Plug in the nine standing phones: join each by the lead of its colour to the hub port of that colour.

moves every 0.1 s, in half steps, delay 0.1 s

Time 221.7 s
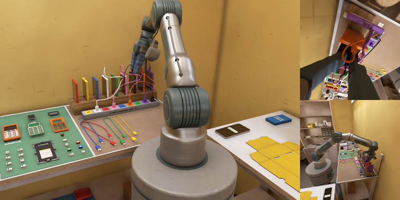C523 R485614613471594480554499416010e519529535

R501496498500500500514
hold
hold
hold
R501496498
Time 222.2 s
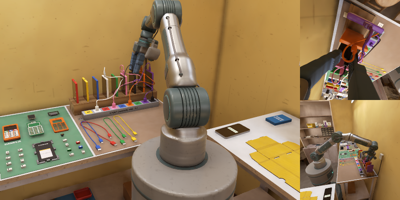C523 R485614613471594480555499416024e519529535

R506486499
R511472502
R514460504
R514460504
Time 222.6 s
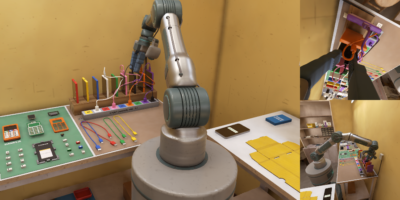C523 R486610614471594480555499416024e519528535

R509474504
R506488499
hold
hold
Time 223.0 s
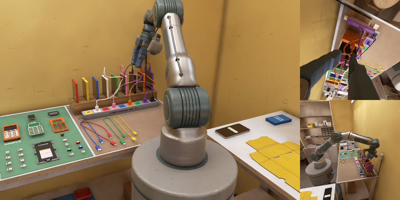C523 R487606615471594480555499416024e520528535

R499498497
R499496497
R501486498
R502474497
R505460489496504500500
